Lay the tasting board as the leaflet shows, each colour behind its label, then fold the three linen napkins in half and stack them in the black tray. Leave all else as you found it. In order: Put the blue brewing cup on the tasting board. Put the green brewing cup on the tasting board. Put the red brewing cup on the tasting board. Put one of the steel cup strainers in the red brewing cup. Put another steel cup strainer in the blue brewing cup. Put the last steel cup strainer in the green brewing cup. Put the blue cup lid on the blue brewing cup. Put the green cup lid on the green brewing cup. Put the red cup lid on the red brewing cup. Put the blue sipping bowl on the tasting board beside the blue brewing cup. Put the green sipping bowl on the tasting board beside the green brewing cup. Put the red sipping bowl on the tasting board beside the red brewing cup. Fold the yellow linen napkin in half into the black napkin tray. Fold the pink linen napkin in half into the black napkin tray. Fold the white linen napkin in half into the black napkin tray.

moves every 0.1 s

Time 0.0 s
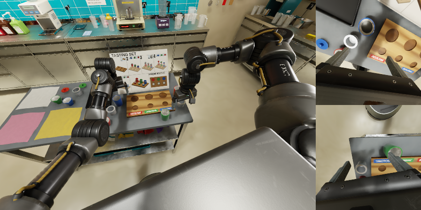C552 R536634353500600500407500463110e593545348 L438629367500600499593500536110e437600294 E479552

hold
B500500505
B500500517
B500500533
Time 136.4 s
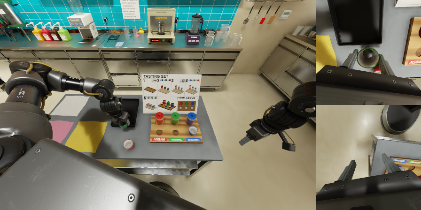C549 R610632306500600500406500467076e643539261 L447655345504599514596500471059e387560335 E520549

L545499481500509499500
L545499483499509499500
L546500486499508500500
L547501492500506500500e555502519
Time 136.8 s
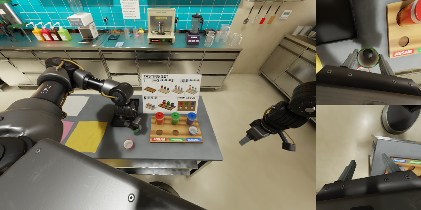C549 R610632306500600500406500467076e644539261 L467655338506599513591500459059e407563345 E520549

L548501497500504500500e553500516
L548501500500503500500e551500512
L548501500500503500500
L548501500500503500500
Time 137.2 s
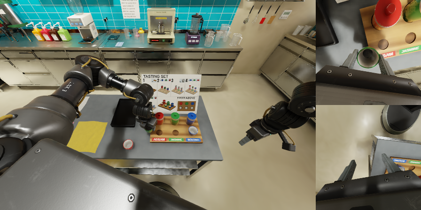C549 R610632306500600500406500467076e643539261 L486655338507599513589500455059e430563351 E520549

L548501499500503500500
L549501499500503499500
L549501500500503499500
L549502500500503500500
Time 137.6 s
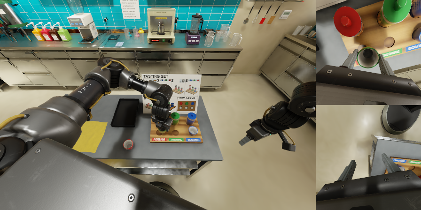C549 R610632306500600500406500467076e643539261 L510656338507599512587500451059e451565351 E520549

L546501499500503500500e545500492
L542501499501503499500e540498491
L535503500501503499500
L525506501
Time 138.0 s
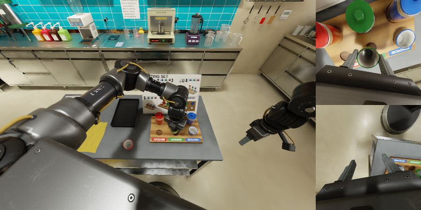C549 R610632306500600500406500467076e643539261 L527658338508599512585500447059e468566347 E520549

L514509502
L505510503
L501509502
L499506501
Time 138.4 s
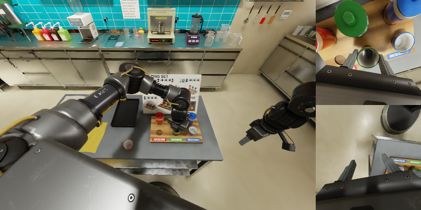C549 R610632306500600500406500467076e643539261 L530662339508599512585500447059e472569345 E520549

L499503500
L500501500
hold
hold
hold
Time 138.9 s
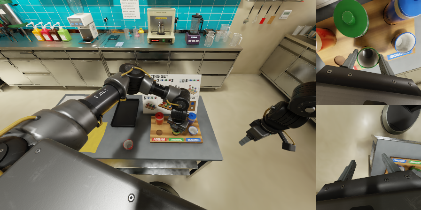C549 R610632306500600500406500467076e643539261 L530662339508599513585500447059e471570345 E520549

L499503500
L499505500
L500506500
L501506500
